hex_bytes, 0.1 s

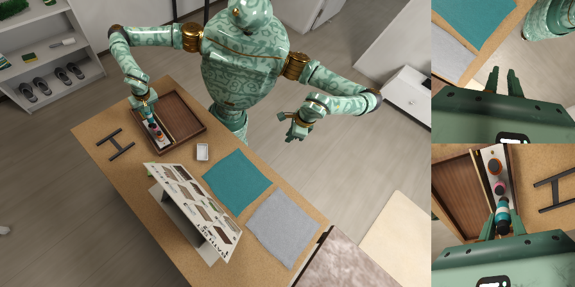R -235 789 554, 0 100 -1, -80 0 -59, 31. L 370 693 406, 0 100 0, 28 0 96, 20. Base. Camera 1745, 9 88 46, 100 -10 0

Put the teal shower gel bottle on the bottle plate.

7FE80B85E80C7FC7FBC63800800800800800800D19800800800
